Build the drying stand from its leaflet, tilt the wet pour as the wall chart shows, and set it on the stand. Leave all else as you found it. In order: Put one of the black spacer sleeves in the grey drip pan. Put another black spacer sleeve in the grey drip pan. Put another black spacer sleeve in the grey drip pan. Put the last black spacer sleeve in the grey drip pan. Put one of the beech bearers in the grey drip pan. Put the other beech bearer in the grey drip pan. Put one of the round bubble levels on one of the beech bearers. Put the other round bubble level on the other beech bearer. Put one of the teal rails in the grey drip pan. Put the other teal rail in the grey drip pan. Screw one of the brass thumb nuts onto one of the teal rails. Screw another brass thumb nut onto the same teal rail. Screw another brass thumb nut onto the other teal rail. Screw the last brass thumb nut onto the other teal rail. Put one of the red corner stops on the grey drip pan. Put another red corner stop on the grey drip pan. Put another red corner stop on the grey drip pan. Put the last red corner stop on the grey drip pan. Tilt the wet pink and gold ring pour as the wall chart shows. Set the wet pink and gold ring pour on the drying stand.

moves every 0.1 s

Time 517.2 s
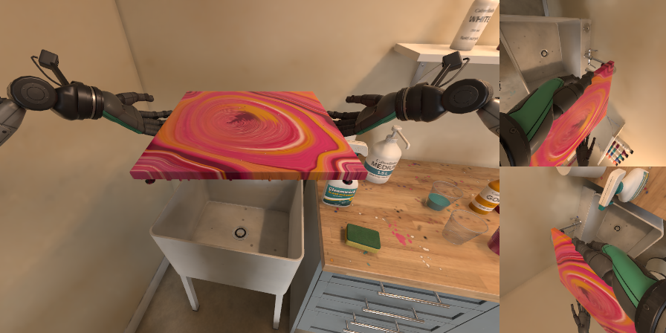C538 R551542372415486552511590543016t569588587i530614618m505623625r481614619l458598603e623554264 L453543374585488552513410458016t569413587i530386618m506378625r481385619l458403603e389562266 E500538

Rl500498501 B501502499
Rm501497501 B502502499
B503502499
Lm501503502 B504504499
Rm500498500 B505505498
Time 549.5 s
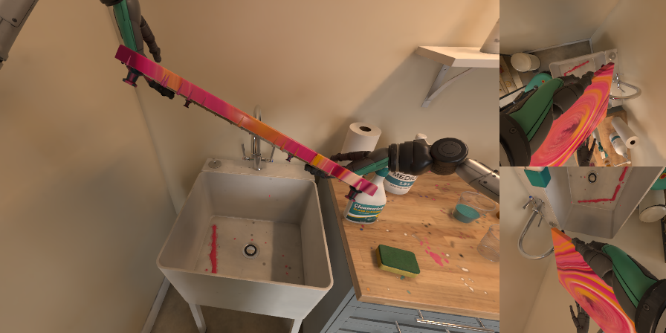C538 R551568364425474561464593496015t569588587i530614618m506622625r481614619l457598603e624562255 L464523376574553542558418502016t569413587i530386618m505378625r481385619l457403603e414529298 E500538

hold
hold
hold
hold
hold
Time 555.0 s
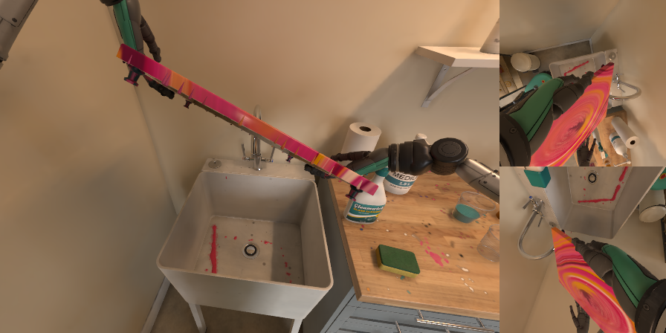C538 R551568364425474561464593496015t569588587i530615617m505622625r481614619l457597603e624562255 L464523376574553542558418502016t569413587i530386618m506378625r481385619l458402603e414529298 E500538

Ri500499501 Ll500501500
Ri500500501
Lm500503501l499500500
Rm500499501l500499500
Ri499499500
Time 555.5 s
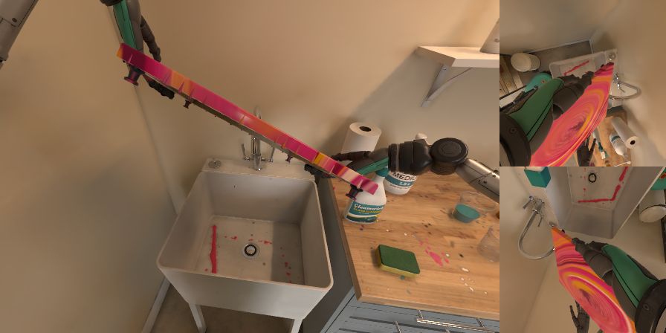C538 R551568364425474561464593496016t569588587i530615618m505622625r481614619l458597603e624562255 L464523376574553542558418502016t569413587i530386618m506378625r481385619l457402603e414529298 E500538

hold
hold
hold
Rm501498500
Ll501501500
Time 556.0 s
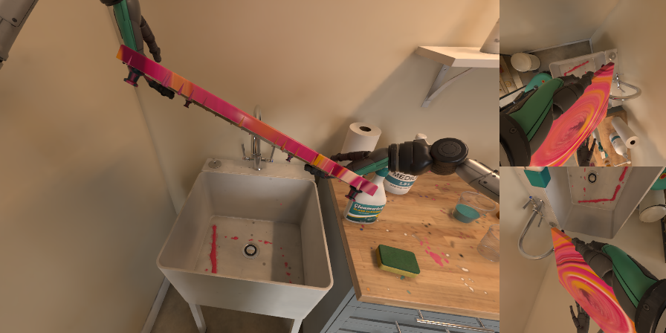C538 R551568364425474561464593496015t569588587i530614618m506622625r481614619l458598603e624562255 L464523376574553542558418502016t569413587i530386618m506378625r481385619l457402603e414529298 E500538

Rl499498500
hold
R500498500500500500500 L499500498501500500500
R501496500501500499500 L498501497502500499500
R502492501503500497500m500499501 L496503495503500497500
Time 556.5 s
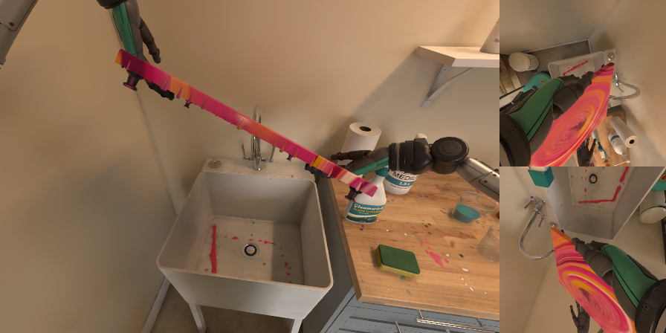C538 R551567364425474561465594498015t569588587i530615618m506622625r481614619l457597603e624562255 L464524376575551543557418500016t569413587i530386618m506378625r481385619l458403603e413530298 E500538

R502488502505500495500 L493505493505500494500
R502484502507500493500i499499500 L491508491507500492500l500499500
R503481502509500491500l500500501 L489510489509500490500m500504501
R503478502511500489500 L489513488510501488500l499500500
R502476503512500488500l500499501 L489516489511501487500
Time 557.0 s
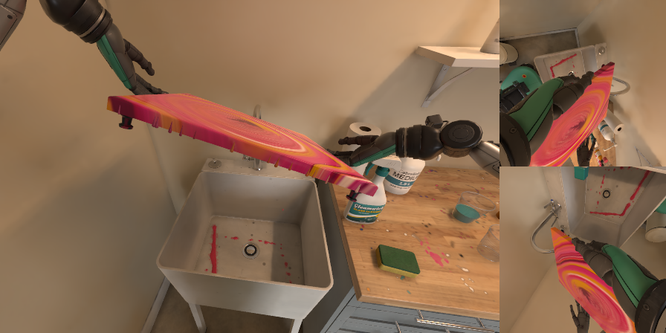C538 R553560365422476557479597511015t569588587i530614618m505622625r481614619l457598603e625558256 L460528372581534549544411488016t569413587i530386618m505378625r481385619l458402603e401542289 E500538

R501474505512500488500 L489518492512500487500
R501475508512500488500 L491520497513500486500e475524465
R500477511512500488500l500498501 L492520502512500487500
R499479513511500489500e496496513 L494520506511500487500l501501500
R498481513510500490500 L495517508510500489500
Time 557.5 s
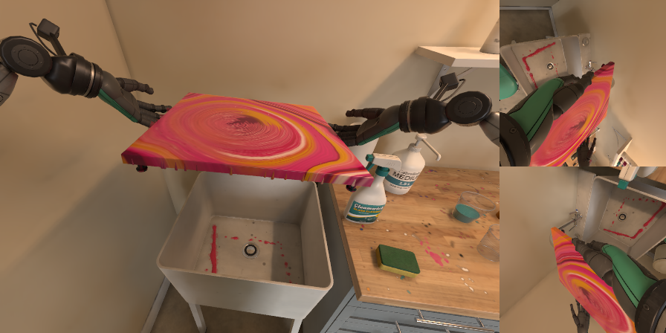C538 R553547371416483552503594535015t569588587i530614617m505622625r481614619l457598603e624555261 L455539373585501553522409466016t569413587i530386618m505378624r481385619l457402603e389555273 E500538

R498484511508500492500i500499501l500498501 L496515508509500491500
R498488508506501494500 L497511507506499493500l500501501
R498492505504501496500 L498508504504499495500
R499495502502500498500l501498500 L500503502503500497500
Rl501498500 Lm501504502
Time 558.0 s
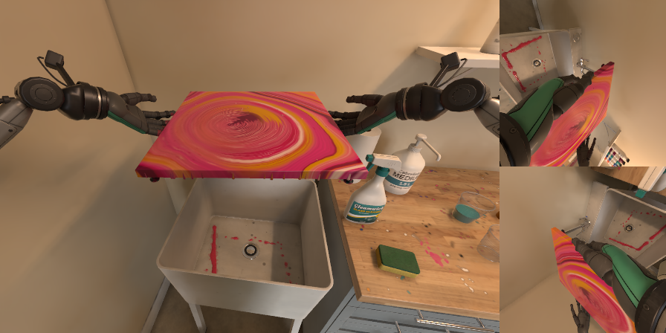C538 R552543374415486551511590543015t569588587i530614618m505622625r481614619l457597603e623555265 L454543375585488552514411457016t569413587i530386618m505378624r481385619l457403603e388560268 E500538

hold
hold
Rm501498500 Lm500504502
hold
Ll501501501
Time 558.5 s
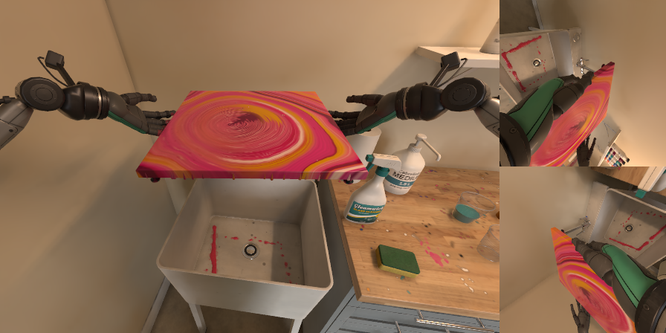C538 R552543374415486551511590543015t569588587i530614618m506621625r481614619l458597603e622555265 L454543375585488552514411458016t569413587i530386618m506378625r481385619l457403603e388561268 E500538

hold
Ri499500500m501499501l500499501
Ll501501500
Rl500499501
Ll500501500
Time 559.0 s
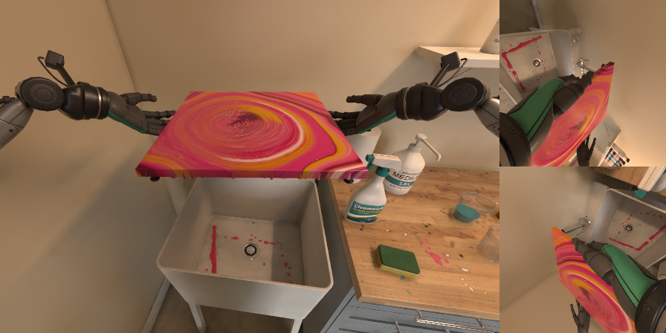C538 R552543374415486551511590543016t569588587i530615618m506622625r481614619l457597603e622555265 L454543375585489552514411458016t569413587i530386618m506378625r481385619l458403603e388561268 E500538

hold
hold
hold
Ri500499500
L500499499
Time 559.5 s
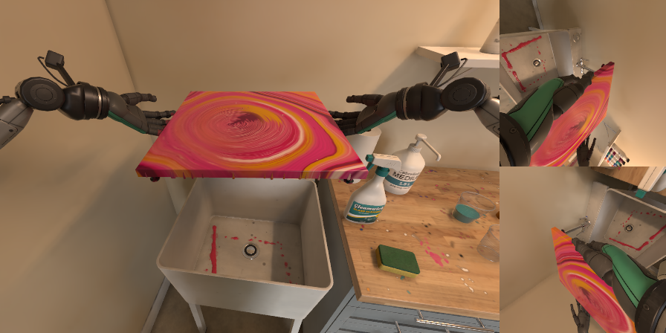C538 R552543374415486551511590543015t569588587i530614618m506622625r481614619l457597603e622555265 L454543375585489552514411458016t569413587i530386618m506378625r481385619l458403603e388561268 E500538

R497499497498500500500m500498501 L497498497498500500500
R494500495496500501500 L495497494495500500500
R494501492492500502500i499499501 L496495492492500501500
R497502491488500503500 L498493492488500503500
R499503490485500503500 L501493493485501503500
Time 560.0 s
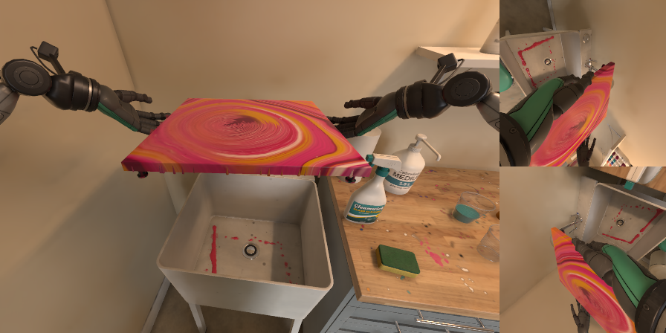C538 R551544371415491552508595530015t569588587i530614618m505622625r481614619l457597603e623554266 L453542373585498553516406471016t569413587i530386618m506378625r481385619l458403603e388558269 E500538

R500504491483500503500l501499500 L502493493484501503500
R500504493483500503500 L502494495484500504500
R500504494485500503500 L502494497485500504500l499500500
R500503496489500502500m501499500 L501495498489500502500
R500501498493500502500l500499500 L501497499493500501500
